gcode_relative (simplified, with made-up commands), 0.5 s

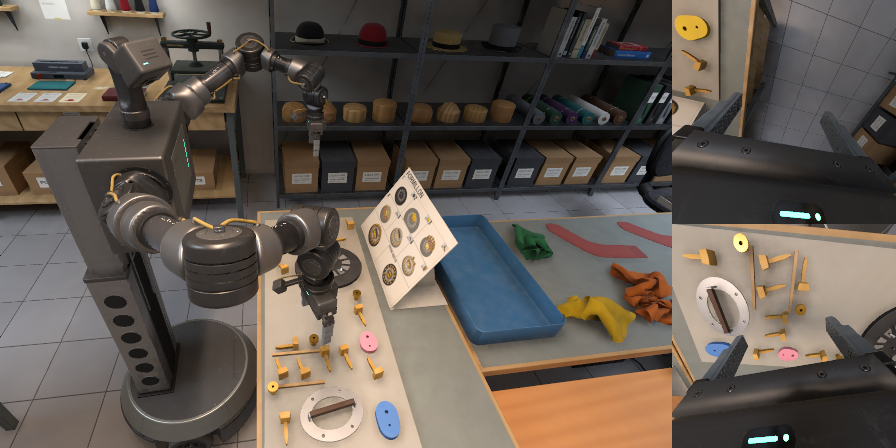R 444 -410 175, 0 0 -100, -25 97 0, 110. L 564 386 233, 0 0 -100, 0 100 0, 110. Base. Camera 328 -964 904, 20 77 -61, 98 -20 7

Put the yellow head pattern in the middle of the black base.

T1 G91 G1 X-5.0 Y-7.3 Z-15.0 A0.0 B0.0 C0.0 S70.0
T2 G91 G1 X-4.1 Y-16.8 Z-10.5 A0.0 B0.0 C-5.0 S70.0
